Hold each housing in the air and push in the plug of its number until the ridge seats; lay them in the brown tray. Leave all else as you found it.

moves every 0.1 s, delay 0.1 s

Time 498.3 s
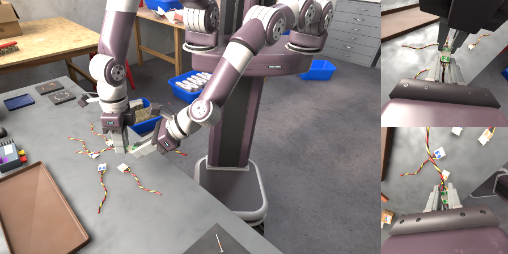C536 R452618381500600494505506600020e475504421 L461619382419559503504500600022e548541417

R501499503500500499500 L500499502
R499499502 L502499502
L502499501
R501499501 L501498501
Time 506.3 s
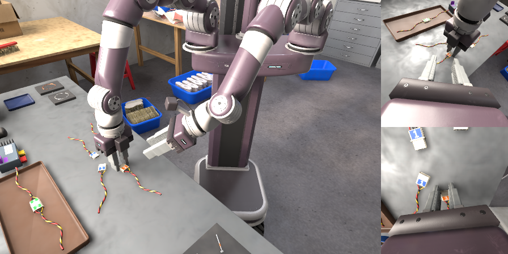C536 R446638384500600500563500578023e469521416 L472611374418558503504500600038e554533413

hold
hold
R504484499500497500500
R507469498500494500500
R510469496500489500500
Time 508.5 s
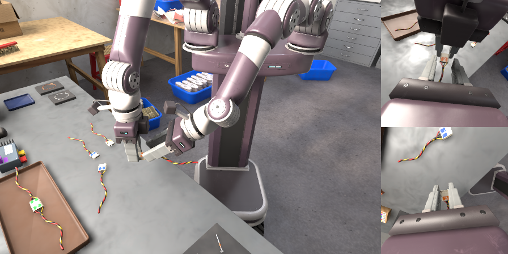C536 R462618373500600500504500600023e482507416 L470614374418558503504500600038e553537413

L498508501
L499505501
L500502501501500500500
hold
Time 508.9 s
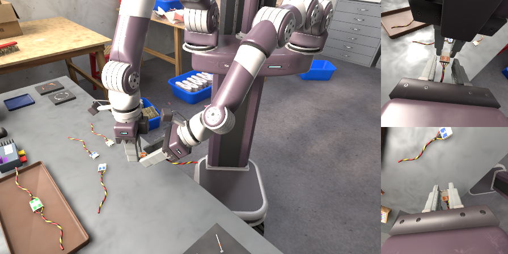C536 R462618373500600500504500600023e482507416 L469619374418558503504500600038e552542413

L501499501
hold
L501499501500499500462
hold
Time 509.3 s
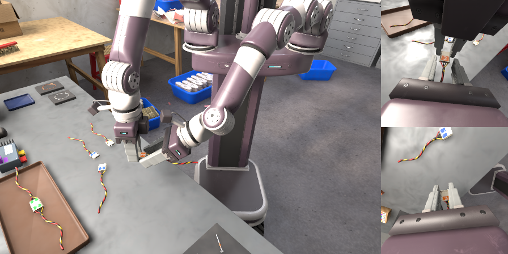C536 R462618373500600500504500600023e482507416 L469619375418558504504499600038e552542413

hold
hold
hold
hold
R501499501500500500515
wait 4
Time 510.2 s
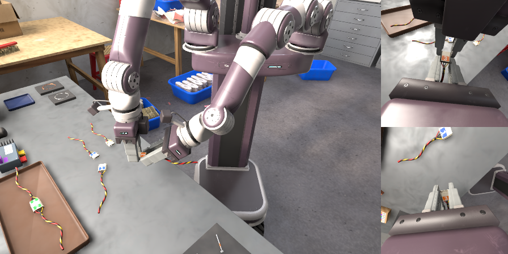C536 R462618374500600500504500600023e482507416 L469619374419558503503499600022e552542413

hold
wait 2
R487499504500503500500
R473500509500506500500
R467503522499514500500
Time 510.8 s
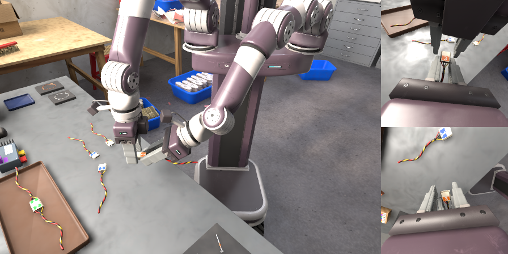C536 R460618374500600500506500600038e481507416 L469619374418558503503499600022e552542413

R469506535499521500500
R472507542500523501500
R473507544501522501500 L502498502
R473508544501522500500
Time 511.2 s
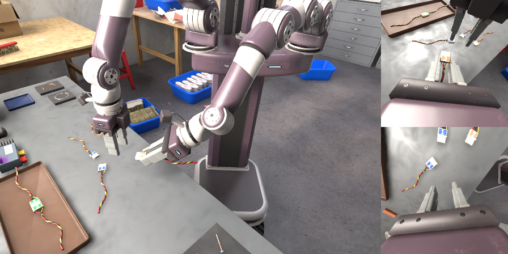C536 R446621386500600499531500595038e472507422 L468619374419558503503499600022e552542413

R473508544500522500500
R474509544500524501500
R476509541501524501500
R482512530501519501500
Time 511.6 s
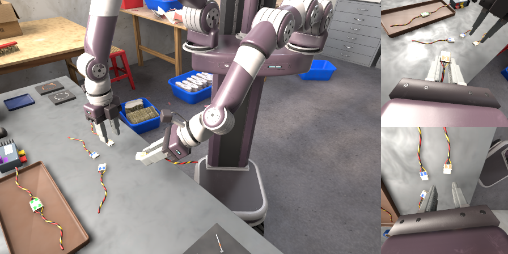C536 R435625405500600499561500580038e462507431 L469619375419558503503499600022e552542413

R489514519501513500500
R496509509
R500503503500502501500
R501499501
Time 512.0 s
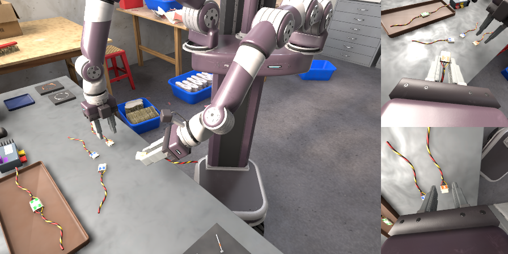C536 R429630413501600500575499566038e456510435 L469619375419558503503499600022e552542413

hold
R501500501
R500507500
R500513500
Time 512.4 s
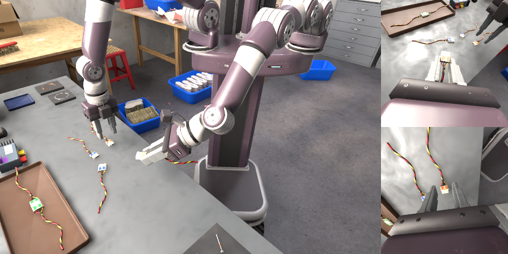C536 R430630414500600500576500565038e457510435 L469619375419558503503499600022e552542413

R501514500
R501511501
R501507501
R501504501
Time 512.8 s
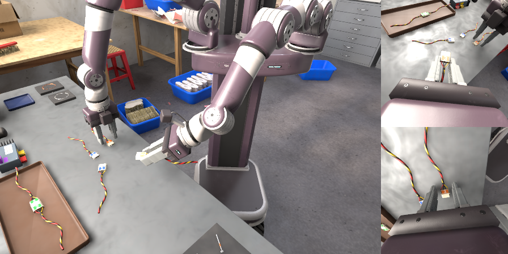C536 R429636413500600500576500565038e455515433 L469619375419558503503499600022e552542413

hold
hold
hold
R501499500500500500462
hold
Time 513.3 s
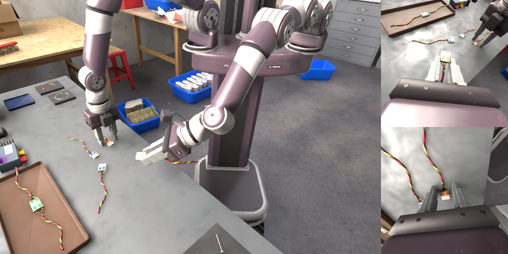C536 R429637413500600500576500565038e455516433 L469619375419558503503499600022e552542413

hold
hold
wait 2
R503484498500497500500
R506470494500494500500
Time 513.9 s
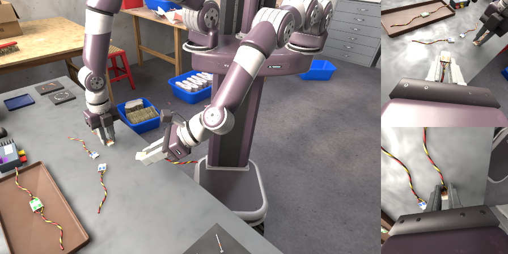C536 R429637413500600500576500565020e455516433 L469619375419558503503499600022e552542413

R512470483500487500500
R519479473500480499500
R524484463500476499500
R527486458500475500500
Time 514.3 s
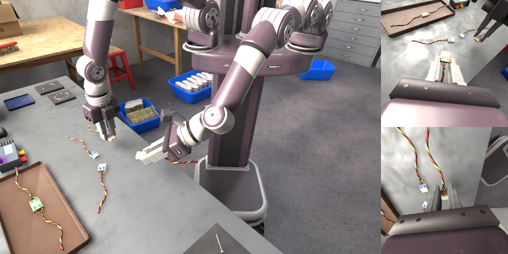C536 R434627406500600500562500578020e461509431 L469619375419558503503499600022e552542413

R528487457500475500500
R529487457500475499500
R527488460500477499500
R524488462499478500500
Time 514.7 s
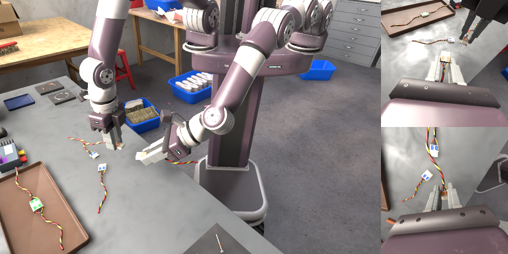C536 R445622388500600501531499595020e470508422 L469619375419558503503499600022e552542413

R519491471499483500500
R514493480499488499500
R507496490
R503498497500498500500
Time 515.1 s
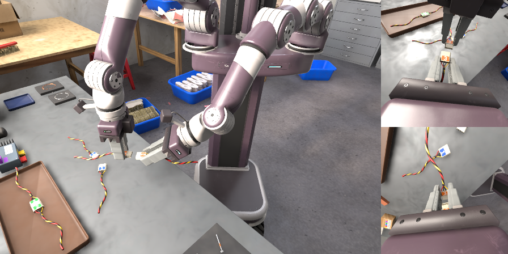C536 R453618375500600501505499600020e477509417 L469619375419558503503499600022e552542413

hold
hold
hold
R504498502499501500500
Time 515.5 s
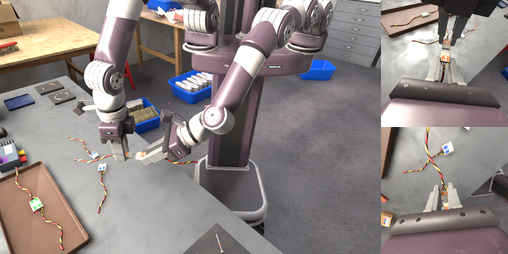C536 R453618374500600501504499600020e477510416 L469619375419558503503499600022e552542413

R507498502499502500500
R507499502
R506499501
R505499501
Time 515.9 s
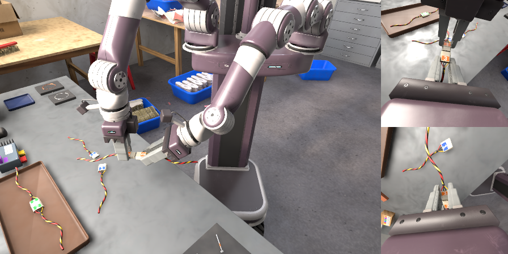C536 R455618374500600500505500600020e478509417 L469619375419558503503499600022e552542413

R504499501
R504499501
R504498501
hold
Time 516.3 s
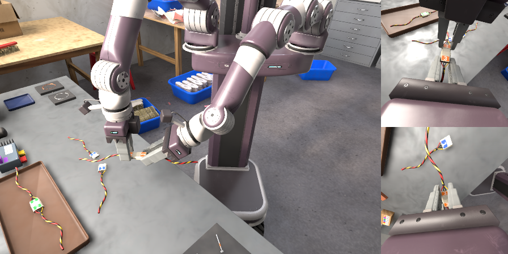C536 R456618374500600500505500600020e479508416 L469619375419558503503499600022e552542413

hold
R502499501
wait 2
R504499501 L499499501
R507499501500500499500 L498499501499500501500
R508498501 L497498501
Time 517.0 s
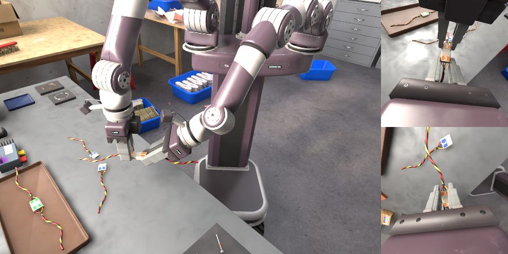C536 R457618374500600500505500600020e479508416 L469619374419558503503499600022e552542413

R509498501501500498500 L496498502
R510499502 L494498502500499501500
R511499502 L493499502
R511499502500500497500 L492498502500500501500
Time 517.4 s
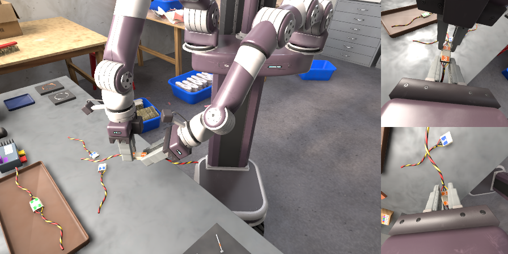C536 R458618374499600501505499600020e480508416 L469619374418558503503499600022e552542413

R510499502
hold
L493499503
hold
hold
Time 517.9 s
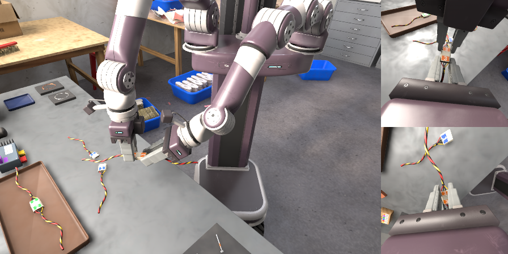C536 R459618373499600500505500600020e480508416 L469619374418557503503499600022e552542413

R506499503 L495498503
R503499503501500498500 L498498503
R500499502501500499500 L500499502
R499499502501500500500 L501499501500500500500
hold
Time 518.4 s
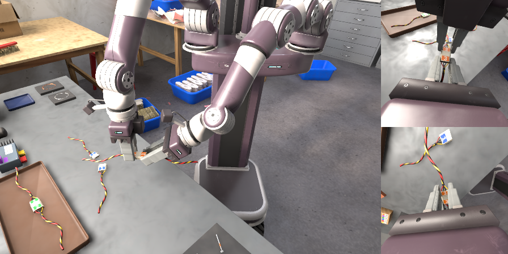C536 R459618374500600501505499600020e480508416 L469619375418557503503499600022e552542413

R501499501
hold
hold
L501498501
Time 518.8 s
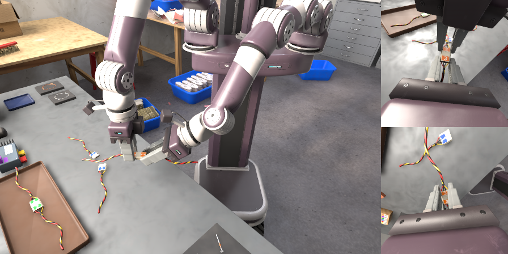C536 R459618374500600501505499600020e480508416 L469619375418558503503499600022e552542413

hold
hold
hold
L501499501499500500516
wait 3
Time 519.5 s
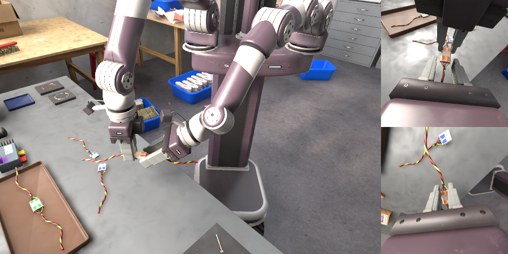C536 R459618374500600501505499600020e480508416 L469619375418558503503500600038e552542413

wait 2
L505486503500501501500
R498499501499500500500 L507476508500503501500
R486504500498503501500 L498478519500508500500
R471510497497506502500 L485487531500513500500
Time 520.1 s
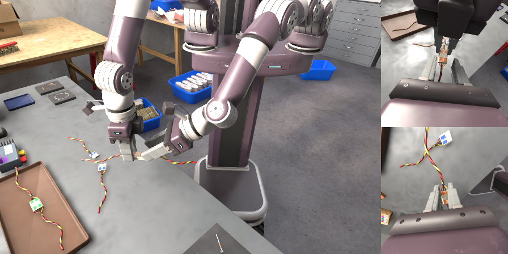C536 R458618374500600501506499600020e480508416 L470613376418557505506500600038e553537413

R459509491494513503500 L476493537499515500500
R454504486491519504500 L475496537499513500500
R450500483490522505500 L480498531500510500500
R447498481490523506500 L486497523500508501500
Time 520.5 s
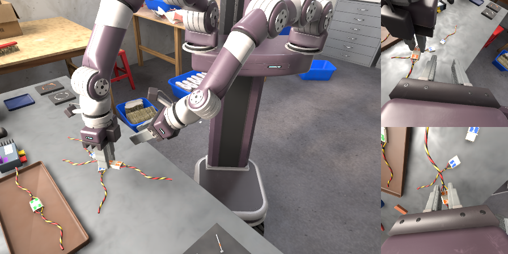C536 R440622370496600492526508596020e472514416 L460611391421558520525500597038e548536417

R445497480489523506500 L494498512
R445498480489523506500 L499499505500502500500
R447499481489523506500
R451502482490522506500 L501498501
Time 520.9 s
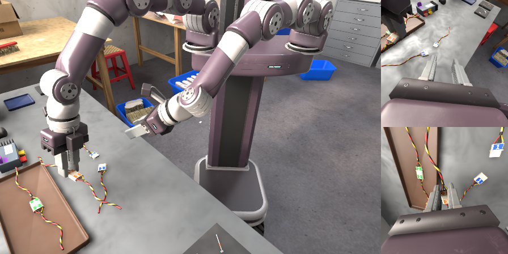C536 R417622361484597482555524580020e463524417 L457611395422558524530500595038e546538419

R463512487493516505500
R477521492495509504500
R489522496497504502500
R497518499
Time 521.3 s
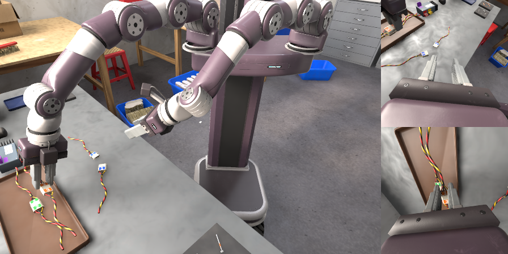C536 R403629356475594477568533565020e458539416 L457610395422558525530500595038e546538419

R501512501
R502507501
R502502501
R501500501
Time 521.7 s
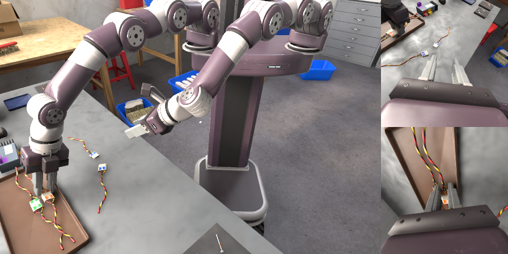C536 R403634356475594477568534565020e458545416 L457610395422557525530500595038e546538419

hold
hold
R502498501500500500510
R502498501500500500507
